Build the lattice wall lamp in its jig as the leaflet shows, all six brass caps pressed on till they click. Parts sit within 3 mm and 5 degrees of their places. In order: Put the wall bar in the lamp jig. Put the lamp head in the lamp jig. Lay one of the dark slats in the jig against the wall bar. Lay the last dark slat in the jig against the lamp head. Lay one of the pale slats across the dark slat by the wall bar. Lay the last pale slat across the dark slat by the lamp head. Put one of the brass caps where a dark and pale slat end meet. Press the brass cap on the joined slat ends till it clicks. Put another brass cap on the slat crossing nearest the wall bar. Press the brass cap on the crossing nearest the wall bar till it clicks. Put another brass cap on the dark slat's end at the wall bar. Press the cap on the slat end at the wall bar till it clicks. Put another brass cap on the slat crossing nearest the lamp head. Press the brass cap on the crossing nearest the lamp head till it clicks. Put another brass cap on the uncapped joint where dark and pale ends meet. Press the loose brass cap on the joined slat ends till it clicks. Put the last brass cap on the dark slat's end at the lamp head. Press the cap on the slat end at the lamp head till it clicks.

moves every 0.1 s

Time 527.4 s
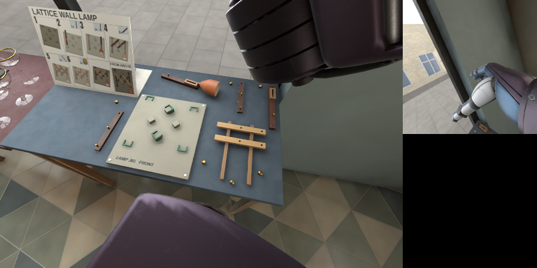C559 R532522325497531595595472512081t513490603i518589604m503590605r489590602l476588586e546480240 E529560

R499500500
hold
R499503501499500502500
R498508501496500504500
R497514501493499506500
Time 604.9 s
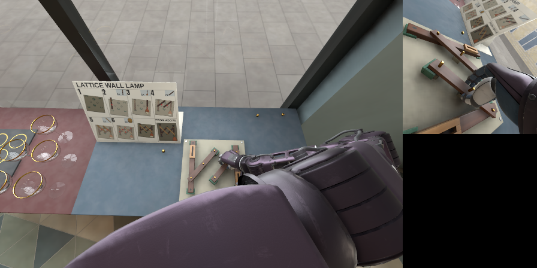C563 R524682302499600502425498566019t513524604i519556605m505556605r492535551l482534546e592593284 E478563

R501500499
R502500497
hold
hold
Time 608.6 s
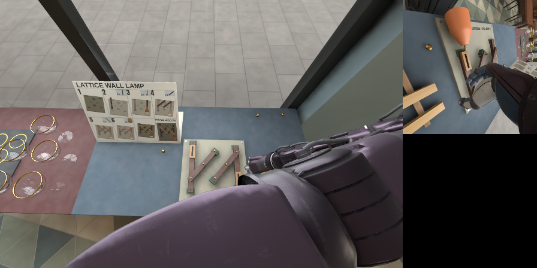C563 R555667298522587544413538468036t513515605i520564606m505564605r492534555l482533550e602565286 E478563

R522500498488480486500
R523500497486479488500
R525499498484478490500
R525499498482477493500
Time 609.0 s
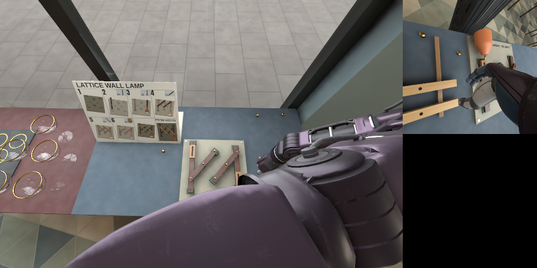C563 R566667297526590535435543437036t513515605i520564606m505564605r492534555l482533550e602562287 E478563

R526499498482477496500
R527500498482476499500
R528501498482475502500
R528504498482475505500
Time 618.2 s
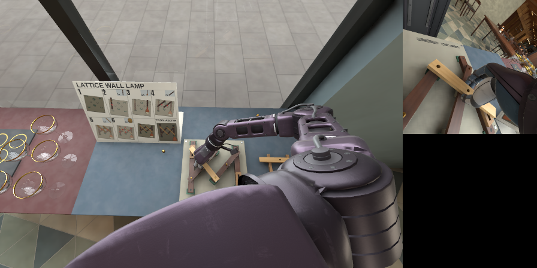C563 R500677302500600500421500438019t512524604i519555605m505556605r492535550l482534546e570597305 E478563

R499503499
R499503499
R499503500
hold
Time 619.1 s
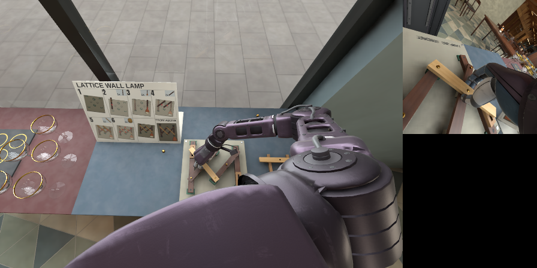C563 R500679302500600500421500438019t512524604i519555605m505556605r492535550l482534546e569598305 E478563

R500499500
R500498500
R499498499499499499500
R498498499498497499500
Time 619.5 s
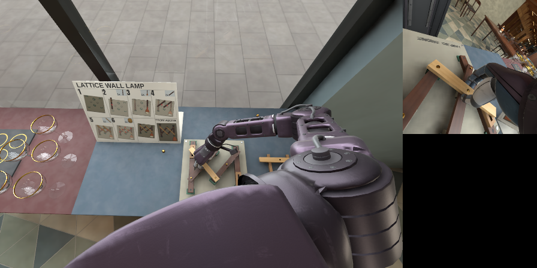C563 R500678302500600499422500438019t512524604i519555605m505556605r492535550l482534546e569598305 E478563

R498499499499498499500
hold
R499500499
R499501499
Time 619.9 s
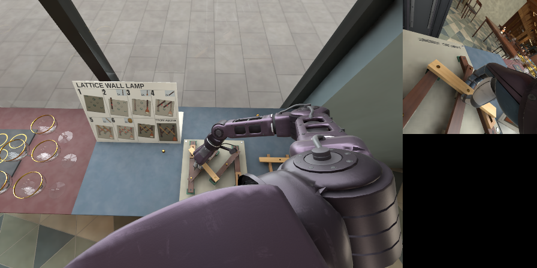C563 R499678302501600498423500437019t512524604i519555605m505556605r492535550l482534546e568598305 E478563

hold
R499501500
R499501500
hold
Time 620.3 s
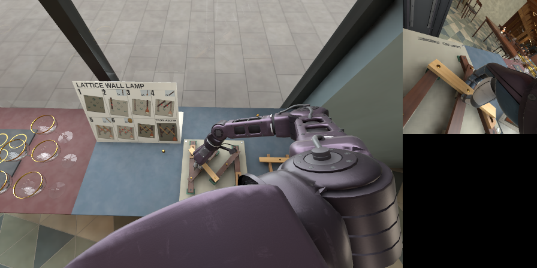C563 R499679302501600498423500437019t512524604i519555605m505556605r492535550l482534546e568599305 E478563

hold
R500500499
hold
hold
hold
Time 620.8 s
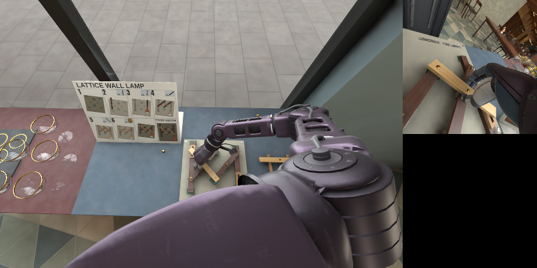C563 R499679302501600498423500437019t512524604i519555605m505556605r492535550l482534546e568599305 E478563

R499502500t500502500i500498500m500499500
R499503500t501500500i500499500m500499500
R499502499t500498500i500502500m500502500
Rt500496500i500505500m500505500
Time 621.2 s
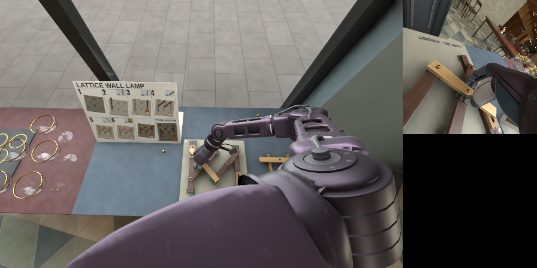C563 R499679302501600498423500437021t513522604i520556605m505557605r492535550l482534546e568599305 E478563

Rt500493500i500509500m500508500r500500501l500500501
Rt500492500i500510500m500506500r500499502l500499502
Rt500492500i500508500r500499504
Rt500494500l501499502
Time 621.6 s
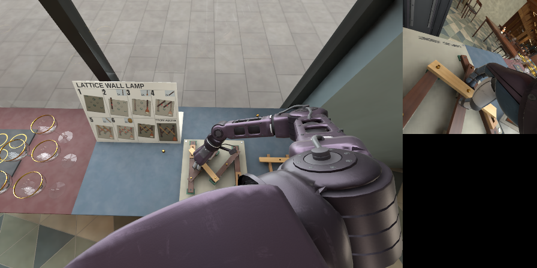C563 R499679302501600498423500437037t512514604i519565605m505563605r492534553l482533548e568599305 E478563

Rm500501500l501499502
R500496500501501500500i501501500r500500502l500500501
R500486499502503501500t500504500i500499500m500499500l500500501
R508477500505509504500t501511499i500495499m500496499r500500499l500500499
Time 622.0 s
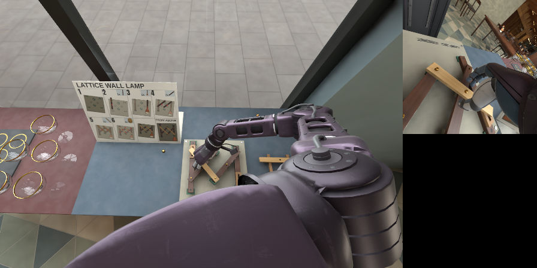C563 R500676302499600501420500439038t513514604i520566605m505563605r492534555l482533549e570598305 E478563

R520473500510517507500t501518497i499492499m500493498r500500497l500500498
R532477499514522508500t500502500i500499500m500500501r499500500l500500501
R537485499515524508500t499493501m500504501
R535492499513523507500r500500502
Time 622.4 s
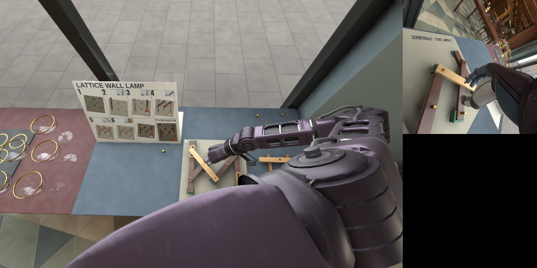C563 R513668303492597521405500467032t513518604i520563605m505562605r491534555l482533550e588587296 E478563

R527497499511519506500
R522500499510517505500
R521501500509516503500
R522501501508517502500
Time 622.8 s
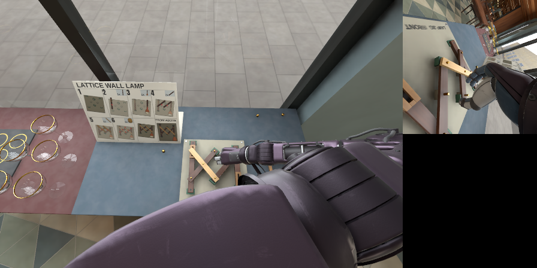C563 R523667303493593535401496491036t512515604i520564605m505564605r492534555l482533550e598585279 E478563

R524501501508518502500
R526502501508520502500
R531502502508524502500
R536502503507528502500
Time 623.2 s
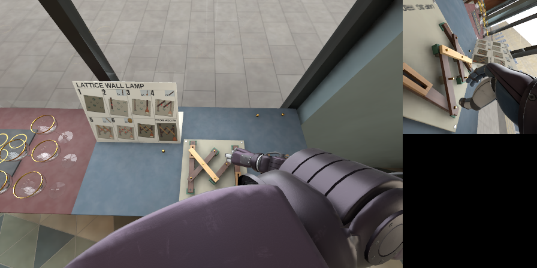C563 R532667305499589545402491516036t512515604i520564605m505564605r492534555l482533550e601589255 E478563

R540502503505531502500
R541501503503532503500
R541501504500531505500
R540502504496531506500
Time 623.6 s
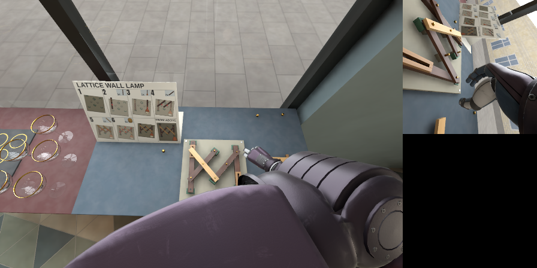C563 R552667307515589544421484559036t512515604i520564605m505564605r492534555l482533550e594592230 E478563

R539502505493531508500
R538501505492530509500
R539501505491528510500
R539501505490527511500
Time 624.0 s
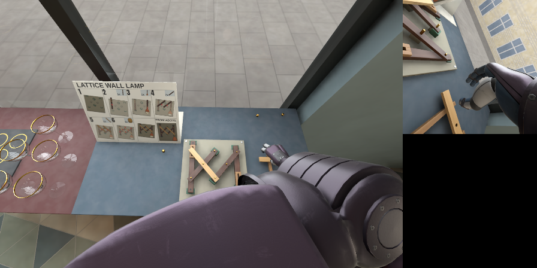C563 R569667308517595525454485588036t512515604i520564605m505564605r492534555l482533550e591592224 E478563

R540502505489527512500
R540505505489526512500
R536510505490523511500e512493518
R530515505491519509500e510496520
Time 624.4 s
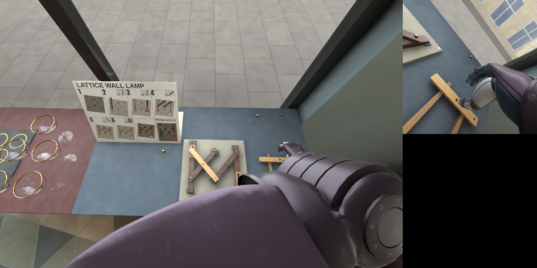C563 R585670309505600506490495599036t512515604i520564605m505564605r492534555l482533550e596589229 E478563

R518516503493514506500e505502516
R508514502496509504500
R501508500498504502500
hold
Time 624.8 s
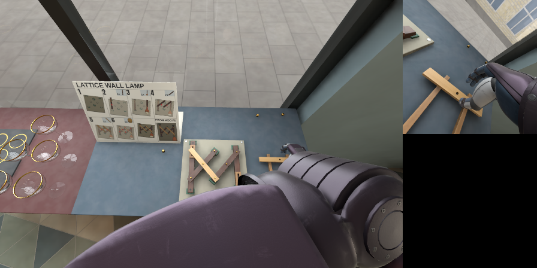C563 R589675309499600500501500600036t512515604i520564605m505564605r492534555l482533550e597590234 E478563

hold
R499500501
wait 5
R498507501
R498514501
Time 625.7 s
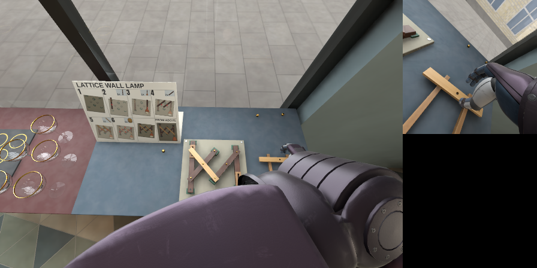C563 R589675309500600500501500600036t512515604i520564605m505564605r492534555l482533550e596591234 E478563

R498519501
R499521501500501499500
R499518501
R498511500
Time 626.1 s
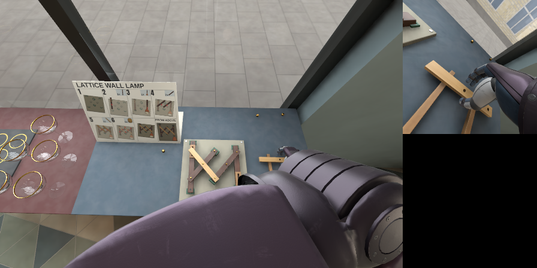C563 R589684310500600500502500600036t512515604i520564605m505564605r492534555l482533550e593597236 E478563

R498505501
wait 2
R499499500
hold
Rt500512500i500489500m500489500
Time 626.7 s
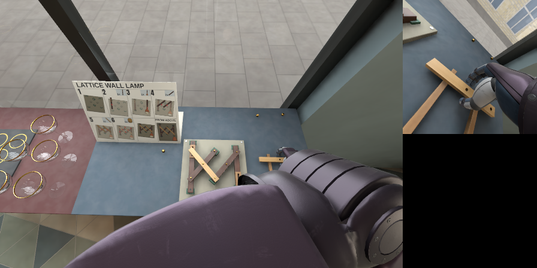C563 R589686310500600500502500600036t512515604i520564605m505564605r492534555l482533550e593598237 E478563

hold
Rt501503500i500496500m500497500
Rt501504499i500499499m500500499r500500499l500500499
Rr500500498l501500498
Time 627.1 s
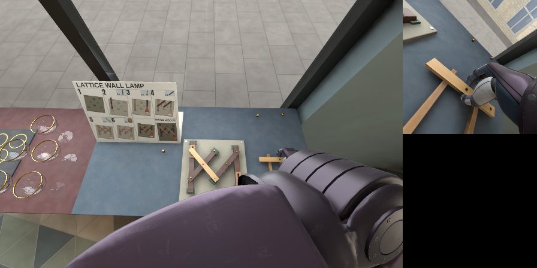C563 R589686310500600500502500600020t513523604i520556605m505556605r492534555l482533550e593598237 E478563

Rt500505499m500498500r500500497
Ri500498500m500498500l501500498
Rr500500498l500500498
hold
Rr500501498l500501499
Rm500498499l500501499
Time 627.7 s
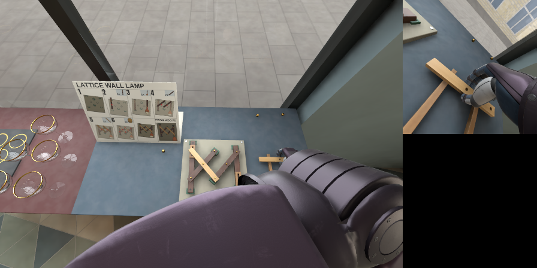C563 R589686310500600500502500600019t513524604i520556605m505556605r492534551l482533547e593598237 E478563

R499498500
R499490500501498499500
R498480500502495497500
R495470500505487493500
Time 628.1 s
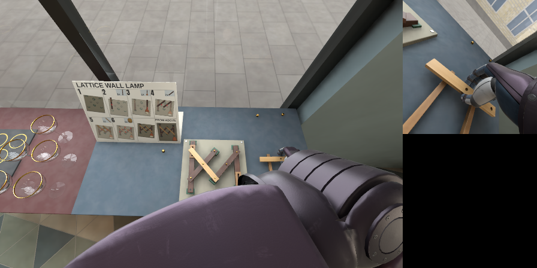C563 R588682310502600502499498600019t513524604i520556605m505556605r492534551l482534546e594595235 E478563

R492465498508480489500
R487465497510476486500
R482468497510474485500
R476474497508474485500
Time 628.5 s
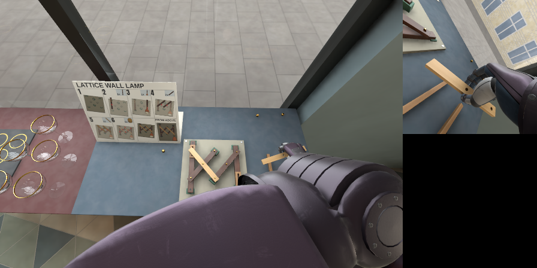C563 R584667309517597518466489593019t513524604i520556605m505556605r492534551l482534546e597587229 E478563

R472480497507474485500
R468487496506473486500
R466493496505472487500
R464498496503472488500
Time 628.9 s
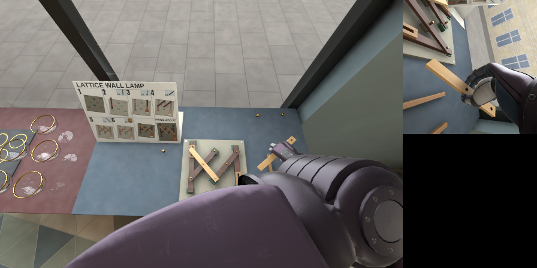C563 R572661308526590535431492572019t513524604i520556605m505556605r492534551l482534546e599583228 E478563

R464500496501471489500
R464500496498471491500
R464500496495471492500
R464499498493470495500
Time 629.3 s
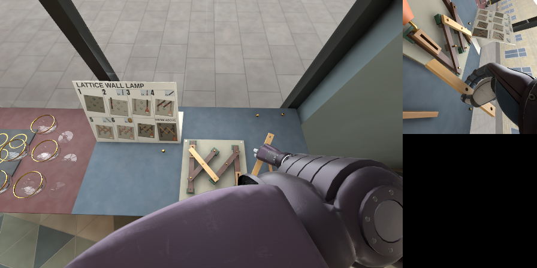C563 R557661306522587545407504537019t513524604i520556605m505556605r492534551l482534546e604578243 E478563

R465499498491471497500
R471500498491477498500
R477500499491482499500
R480499499491484499500
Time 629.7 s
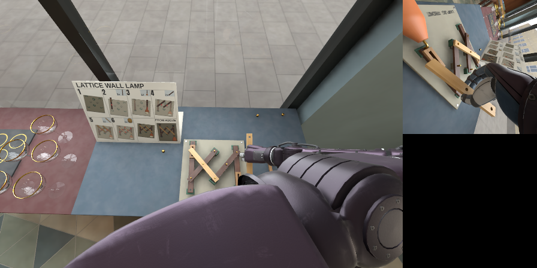C563 R545661305510591540401510502019t513524604i520556605m505556605r492534551l482534546e606571270 E478563

R482499499492485499500
R485500500493488500500
R487501500493489500500
R487501500493489500500
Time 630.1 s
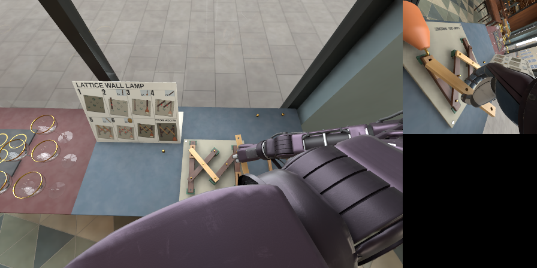C563 R538661304505595532402511482019t513524604i520556605m505556605r492534551l482534546e602569284 E478563

R486500499493489500500
R481504498490486499500e490520508
R473511498486480498500t501504500i499497500
R471516498484477499500
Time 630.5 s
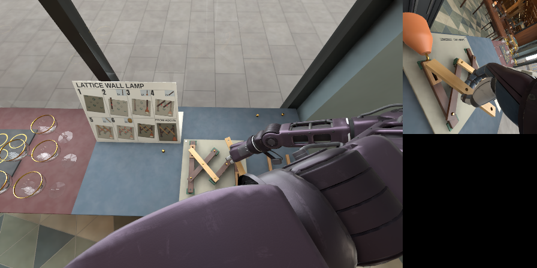C563 R531664304501598518409508460019t513524604i520556605m505556605r492534551l482534546e597577288 E478563

R477520499485479499500
R486521500489484499500t501505499i500497499m500497500
R493518500492490499500
R497511499496495499500
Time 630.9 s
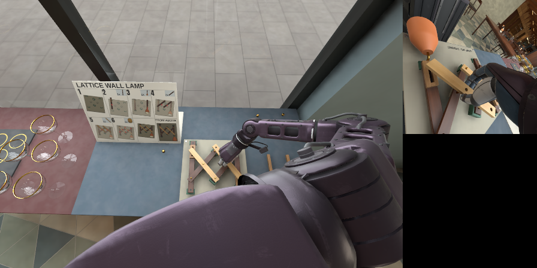C563 R525672303500600501421500438019t513524605i520555605m505555605r492534551l482534546e588591292 E478563

hold
hold
hold
R500500500500500500500
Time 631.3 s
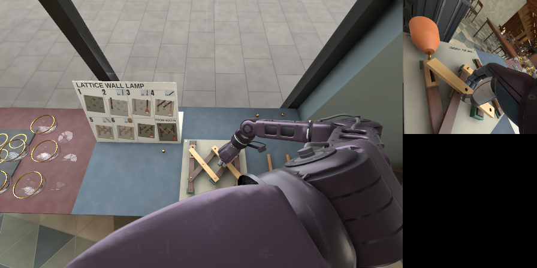C563 R524674303500600500422500437019t513524605i520555605m505555605r492534551l482534546e587592292 E478563

hold
hold
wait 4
R499500499501499499500
R499501498501498499500
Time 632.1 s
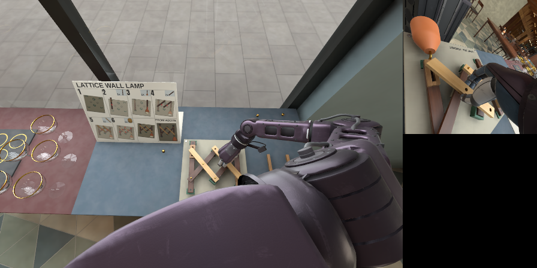C563 R524674303501600501423501436019t513524605i520555605m505555605r492534551l482534546e587592292 E478563

R498502498
R499502499
R499502500
hold
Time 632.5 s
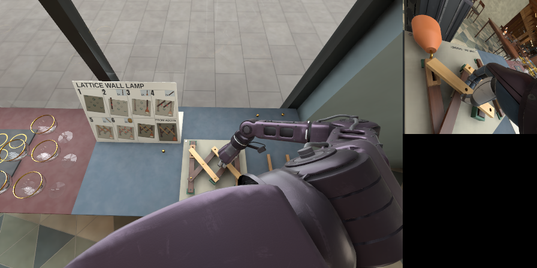C563 R524675302501600501423501436019t513524605i520555605m505555605r492534551l482534546e586593292 E478563

R499502500t499505498
R499503499
R499504499
R499504500
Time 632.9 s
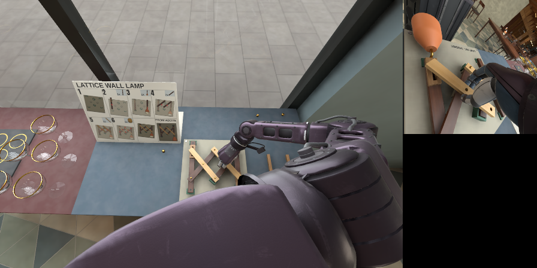C563 R524676302501600501423501436019t512524604i520555605m505555605r492534551l482534546e586594292 E478563

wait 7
R499499499
R499499499500501500500
hold
hold
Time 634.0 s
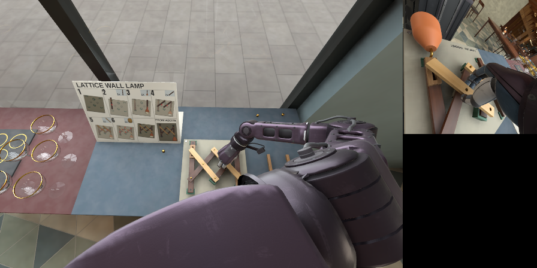C563 R524676302501600501423501437019t512524604i520555605m505555605r492534551l482534546e586594292 E478563

Rt501505499
hold
hold
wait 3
R499501499
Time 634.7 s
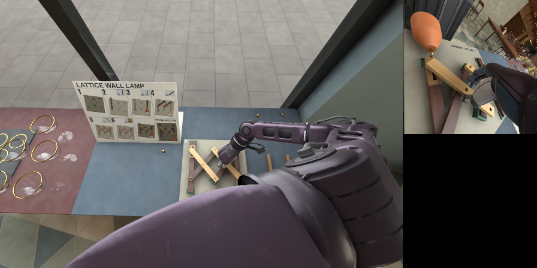C563 R524676302501600501423501437019t513524604i520555605m505555605r492534551l482534546e586594292 E478563

hold
R499501500500501500500
R499502500
R499503500
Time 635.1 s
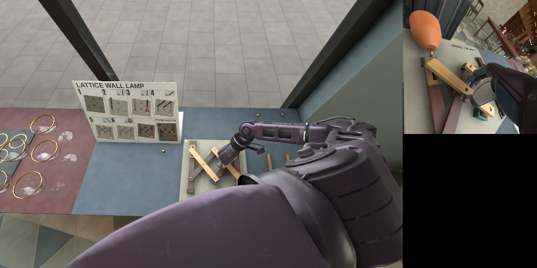C563 R524677302500600501422501437019t513524604i520555605m505555605r492534551l482534546e586594292 E478563

R499503499
R499502499
hold
R499501500
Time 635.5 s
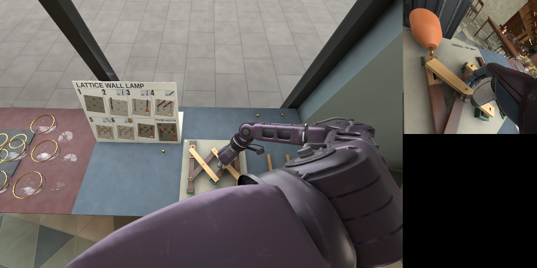C563 R524678302500600501422501437019t513524604i520555605m505555605r492534551l482534546e585595292 E478563

hold
hold
hold
R499501499t500503500i500499500m500498500
R499503499t501500500i500499500m500499500
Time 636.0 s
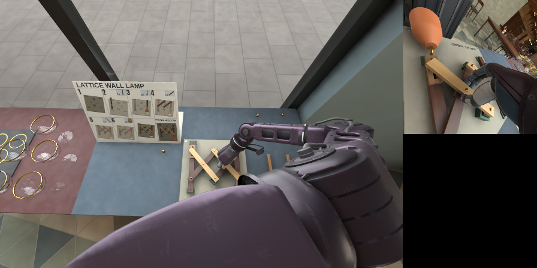C563 R524679302500600501422501437019t513523604i520555605m505555605r492534551l482534546e585595292 E478563

Rt500498500i500502500m500502500
Rt500496500i500504500m500505500
Rt500493500i500509500m500509500r500500501l500500501
Ri500509500m500508500r500500502l500499502
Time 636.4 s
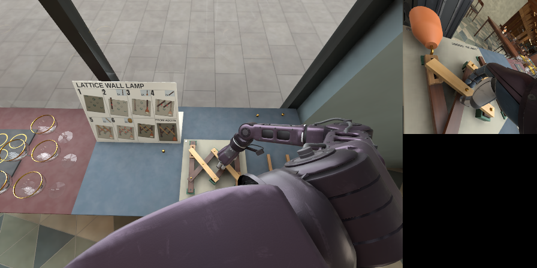C563 R524679302500600501422501437027t513519605i520559605m505560605r492534551l482534546e585596292 E478563

Rt500496500i500508500m500507500r500500503
Rl500499502
hold
R500494499501501500500i500499500r500500502l500500501
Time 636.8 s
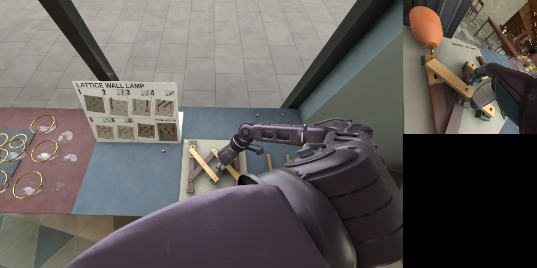C563 R524679302500600501422501437038t513515605i520567605m505566605r492534554l482533549e585596291 E478563

R501484499503503500500i500497500l500500501
R509476493506509500500m500498500
R522473482511518500500
R527478476513521501500m500498500
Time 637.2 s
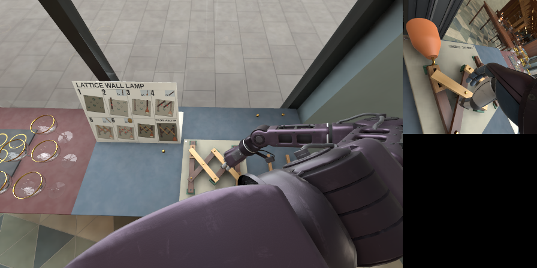C563 R531669298502599512412508453036t513515605i520564605m505565605r492534555l482533549e594585288 E478563

R523487478511518501500
R519495482508515500500
R517498484507514499500
R517499483506515499500
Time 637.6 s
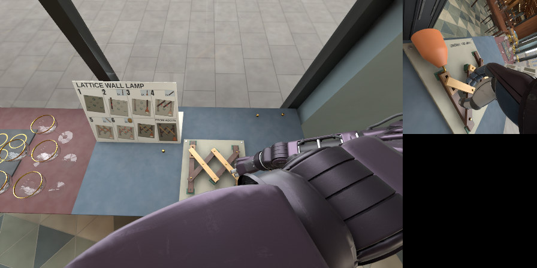C563 R539667291506597524404512475036t513515605i520564605m505564605r492534555l482533549e602573282 E478563

R518500482506516498500l501500501
R519500482505516497500
R520500483505517497500e510496463
R520500485503517496500e508495466
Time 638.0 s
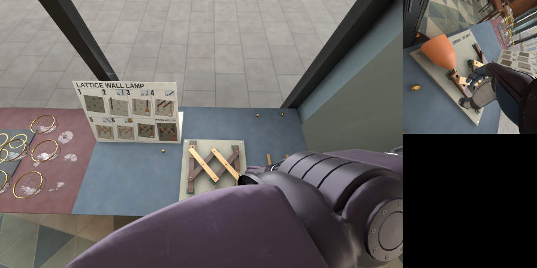C563 R548667284515595528401516499036t513515605i520564605m505564605r492534555l483533550e606571269 E478563

R519501485502516496500e505494477
R518501486501516496500e502491501
R518501486500517498500e500489517
R524500483498522500500e498488524
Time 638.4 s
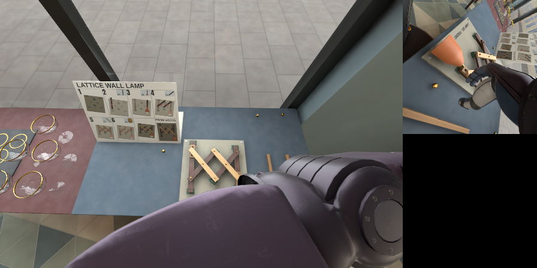C563 R557667278525594523405520523036t513515605i520564605m505564605r492534555l483533550e607568267 E478563

R530500478497527502500e498489521
R534499475496529506500e498490516
R537499473495529509500e499493509
R538502473496529512500e500499499
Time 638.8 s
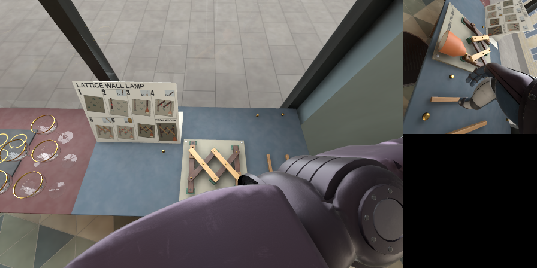C563 R572667267522597507420514558036t513515605i520564605m505564605r492534555l483533550e606563274 E478563

R538507472497528514500e502506488
R533515476498524514500e502515479
R526522481499520512500e501520475
R514523489499515509500e499521478
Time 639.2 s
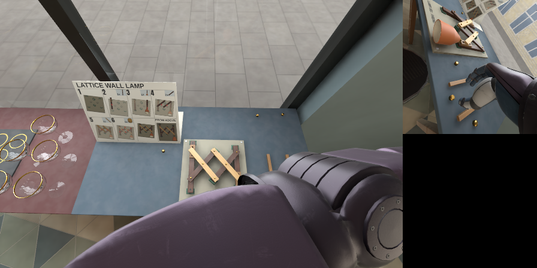C563 R584674257504600501442502581036t513515605i520564605m505564605r492534555l483533550e607569267 E478563

R505519495499510506500e497519487
R500510499
R499503501500502500500
hold
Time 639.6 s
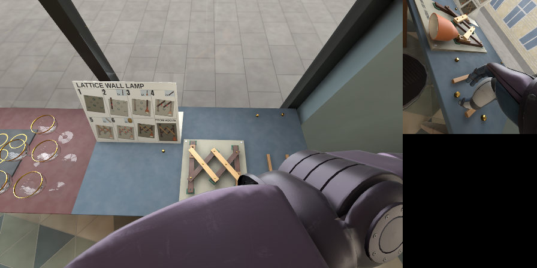C563 R585678257500600500447500585036t513515605i520564605m505564605r492534555l483533550e606574263 E478563

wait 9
R498499501
hold
hold
hold
